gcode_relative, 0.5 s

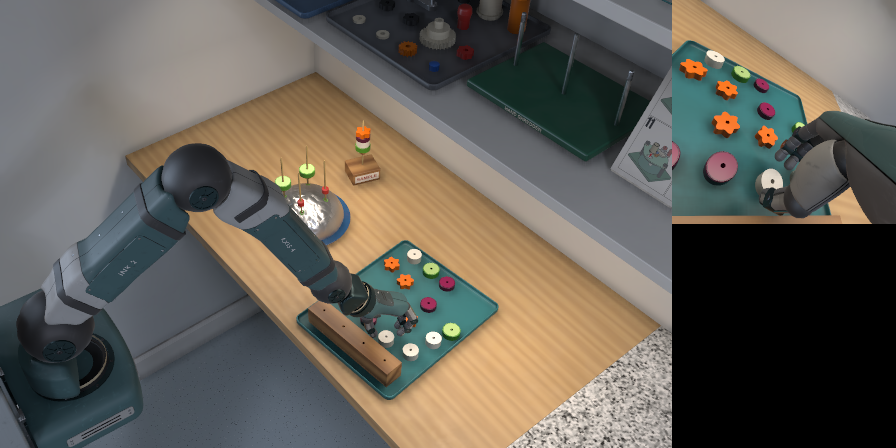R 614 -134 40, 4 5 -100, 94 -34 2, 36, tips 15 22 124, 21 72 126, 4 72 125. Camera -37 -920 1316, 40 59 -70, 82 -57 -1

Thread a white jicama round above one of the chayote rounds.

G91 G1 X0.5 Y-0.2 Z-17.3 A0.0 B0.0 C0.0 S35.8
